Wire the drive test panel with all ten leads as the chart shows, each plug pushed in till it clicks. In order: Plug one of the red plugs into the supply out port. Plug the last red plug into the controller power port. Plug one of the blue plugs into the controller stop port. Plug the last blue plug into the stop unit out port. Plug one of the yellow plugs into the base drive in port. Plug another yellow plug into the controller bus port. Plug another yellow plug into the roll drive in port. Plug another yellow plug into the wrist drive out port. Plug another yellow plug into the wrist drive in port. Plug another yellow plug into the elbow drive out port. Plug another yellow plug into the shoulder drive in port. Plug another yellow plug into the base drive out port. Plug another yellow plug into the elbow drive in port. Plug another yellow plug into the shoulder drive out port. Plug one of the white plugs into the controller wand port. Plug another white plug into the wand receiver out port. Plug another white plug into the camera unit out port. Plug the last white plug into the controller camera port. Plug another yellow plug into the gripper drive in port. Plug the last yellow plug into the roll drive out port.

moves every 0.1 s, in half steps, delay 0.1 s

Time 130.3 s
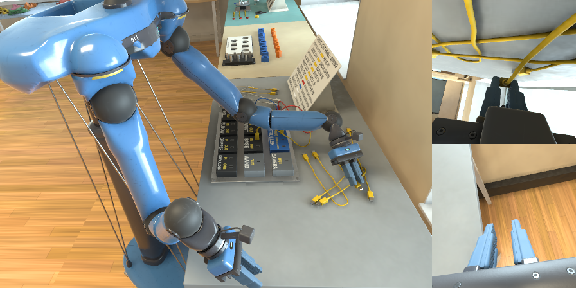C537 R508663338559580487488493401025e443673392 L602690434522559423596498526015e513654504

L478448568513472481500
L473456577518464476500
L471462572517462474500
L474466564515464476500
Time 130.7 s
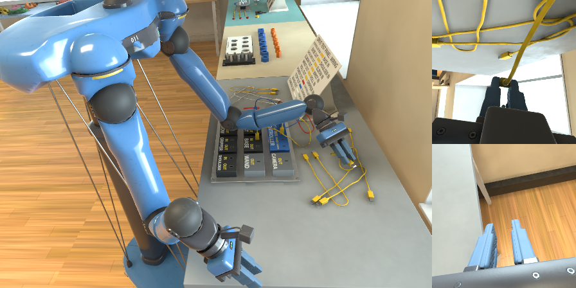C537 R508663338559580487488493401025e443673392 L597678450546561436587481545015e497666509

L482476547511474483500
L492488526507486490500
L499496510
hold
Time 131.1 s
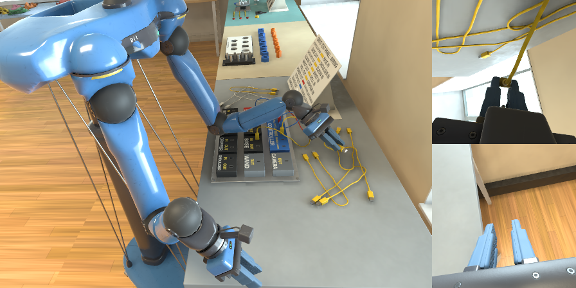C537 R507663338559580487488493401025e443673392 L593673460565559452574466558015e486671511

hold
hold
hold
L499500499
L500500494 B500500501
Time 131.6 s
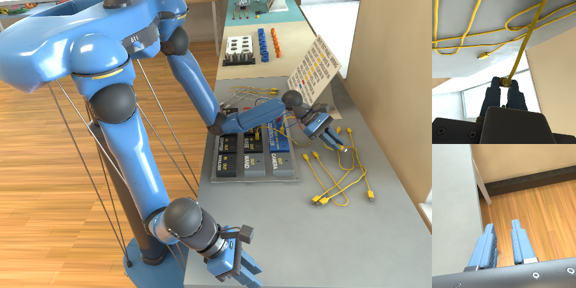C537 R508663338559580487488493401025e443673392 L593673460565559452573466559015e486672511

L500500492 B500500503
L498500490500502500500 B500500504
L498500487 B500500505
L497498483500504500500 B500500507
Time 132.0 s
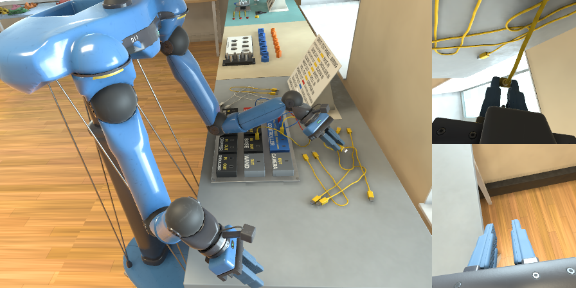C537 R509663339559580488489493401025e443673393 L593673460565559452573466559015e486671511

L497498480 B500500508
L498500476500504500500 B500500509
L498500473500504500500 B500500511
L497498472500506500500 B500500512
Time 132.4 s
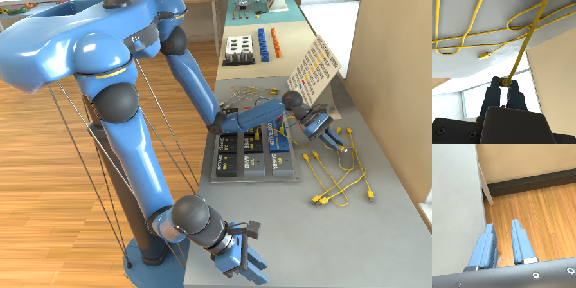C537 R512663341560580489491493401025e445673393 L593673460565559452574466558015e486671511

L497498469500506500500 B500500513
L497500466500506500500 B500500514
L495500465500506500500 B500500515
L495498462499506499500 B500500516
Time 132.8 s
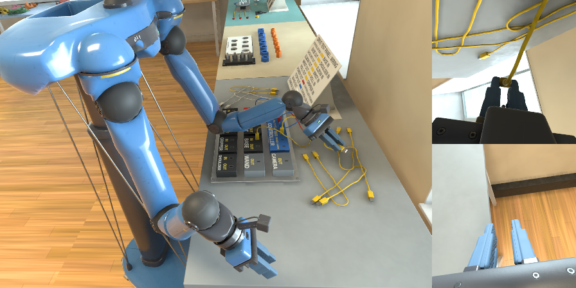C537 R518663345560580492496493400025e450673395 L593673460565559452574466558015e486670512

L497498458499506499500 B500500517
L495500456500508500500 B500500518
L494498455500508500500 B500500519
L494498452500508500500 B500500519
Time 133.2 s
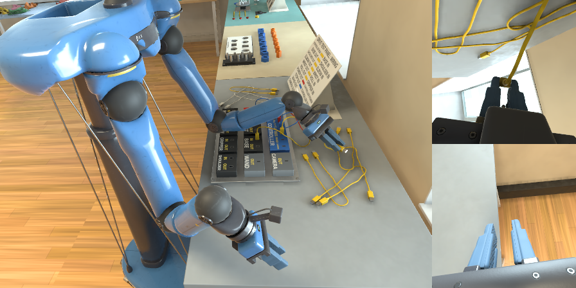C537 R524663350560580495500493400025e453673396 L593673460566558452573465558015e485669512

L495500451500508500500 B500500520
L495500448500510500500 B500500521
L495500448500510500500 B500499522
L494498446500510500500 B500499522
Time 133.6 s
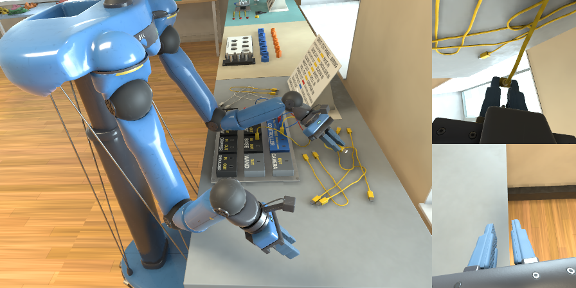C537 R532663357561580498507493400025e458673398 L593673459565559452574465558015e485667512

L492498445500510500500 B500500523
L494498443500510500500 B500500523
L494498443500508500500 B500500523
L494500443500508500500 B500500524
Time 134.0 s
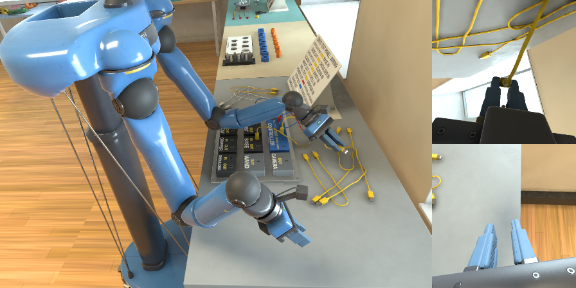C537 R540663364561580503514493401025e463673401 L593673459565559452574465558015e484665512

L492500442499510501500 B500500524
L492498442499512501500 B500500524
L494498441500510500500 B500500524
L494500441499510499500 B500500524
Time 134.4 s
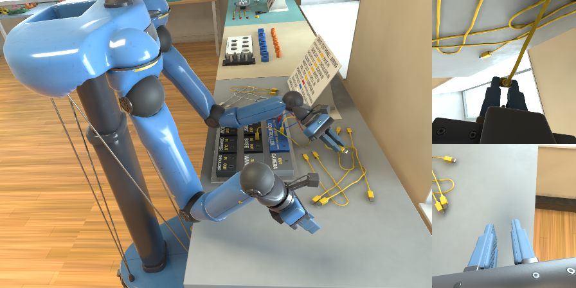C537 R548663375560580508522493403025e470673405 L593673458565559452574466558015e484662513

L492498442500510500500 B500500524
L492498442500510500500 B500500524
L494498443500510500500 B500500524
L494500443500510500500 B500500524
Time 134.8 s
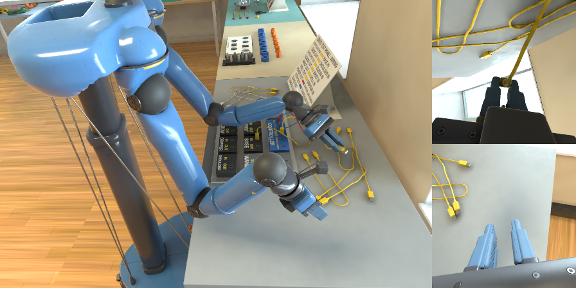C537 R555663383559580512528493404025e473673408 L593673458565559452574466558015e483661512

L492500445500510500500 B500500523
L492498445500510500500 B500500522
L494498446500508500500 B500500522
L494498446500508500500 B500500522
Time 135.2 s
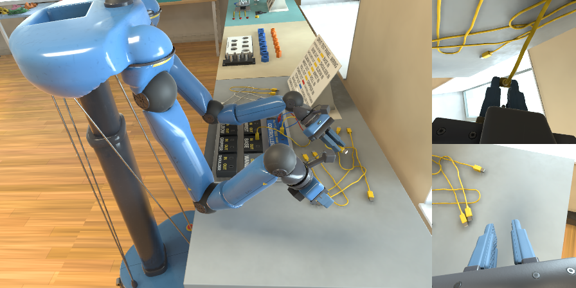C537 R561663393558580516535493407025e478673412 L593673458565559451574466557015e482658512

L494500449500508500500 B500500521
L494500452500508500500 B500499520
L495498453499508499500 B500499520
L495498453499508499500 B500500519
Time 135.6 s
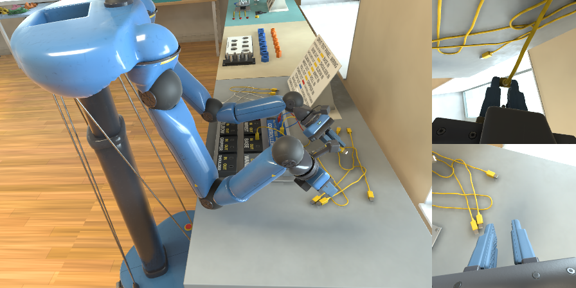C537 R566663403557580520541493409025e482673415 L593673458565559452574466558015e481655512

L494500458500508500500 B500500517
L494498460500508500500 B500500517
L495498462500506500500 B500500516
L495500465500506500500 B500500515
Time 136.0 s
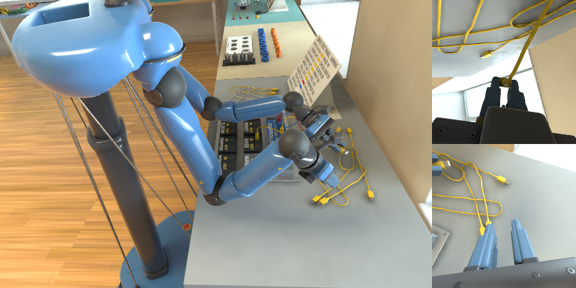C537 R570663411556580523546493412025e485673419 L593673458565558451574466558015e481653511

L497498466500506500500 B500500514
L497498469500506500500 B500500512
L495498473500504500500 B500500511
L495500476500504500500 B500500510
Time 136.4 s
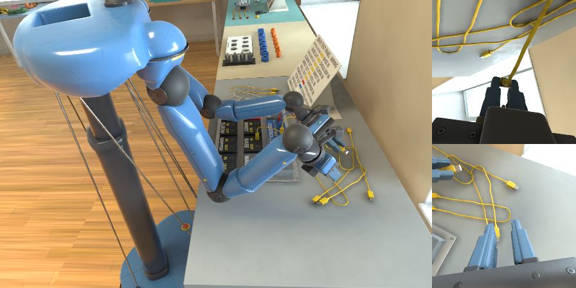C537 R572663417555580525550493414025e488673422 L593673457565558451574466557015e480651511

L498500479500504500500 B500500509
L498500482 B500500508
L498498484500502500500 B500500507
L498498487 B500500505
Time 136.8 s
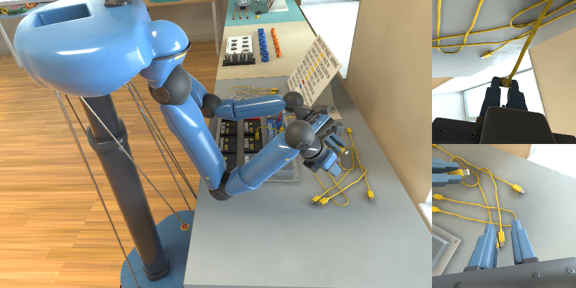C537 R574663422554580527552493415025e489673424 L593673458565559451574466558015e480650511

L498498490500502500500 B500500504
L497500494
B500500501
L499500499
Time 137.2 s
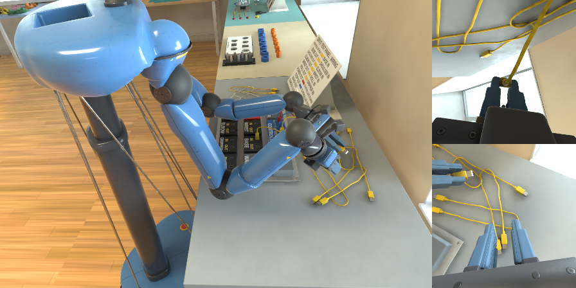C537 R575663424554580528553493416025e490673425 L593673458565559451574466558015e480649511

hold
hold
R500500500500500500497
R496510499
R491526497500502503500
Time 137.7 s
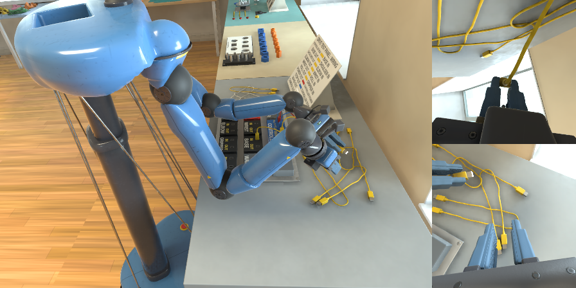C537 R575663424554580528554493416025e490673425 L593673457565559451574466558015e480649511

R482560496500506508500
R472592495500510514500
R466606492499510516500
R467600490500510514500
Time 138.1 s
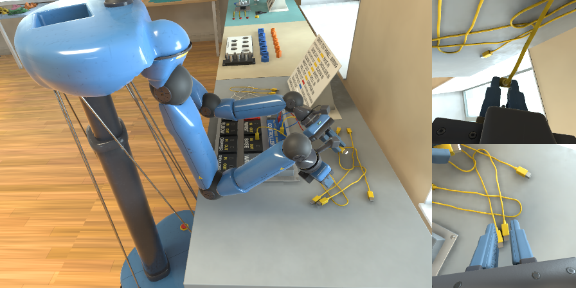C537 R570679423549584525549497413022e481676427 L593673457565559451574466558015e480649511

R477570495499508510500
R489538497499504504500
R494516500
hold
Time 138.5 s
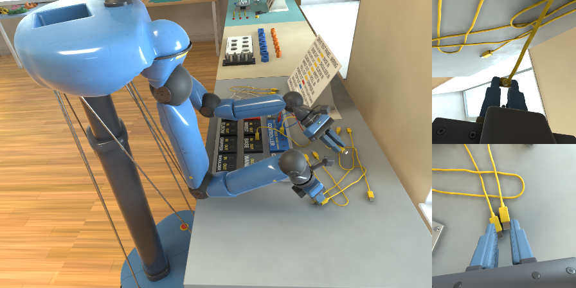C537 R566693421545586523545500411022e472678430 L593673457565559451574466558015e480649511

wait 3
R500498500
hold
R501498499
hold
hold
